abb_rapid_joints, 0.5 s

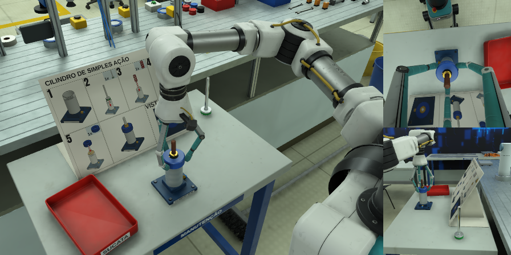R joints 104 28 -86 100 -82 96 -156, 479 -6 115, 0 0 -100, 65 76 0, 53, tips 0 -33 198, 28 16 200, -28 18 200. Torso joints 274. Camera -2 392 742, 55 -53 -64, -68 -74 2
MoveAbsJ [104.3,27.6,-86.2,99.8,-81.8,96.2,-156.3], vmax, fine, tool0;
g_MoveTo 53.2;
Set_thumb [0.0,-33.0,198.3];
Set_index [28.1,16.5,199.8];
Set_middle [-28.2,17.7,199.7];
Set_torso [273.5];

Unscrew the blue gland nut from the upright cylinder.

MoveAbsJ [105.6,27.4,-87.7,99.6,-80.9,95.4,-115.1], vmax, fine, tool0;
g_MoveTo 60.7;
Set_thumb [0.0,-36.7,198.2];
Set_index [30.2,18.0,199.2];
Set_middle [-31.6,19.4,199.5];
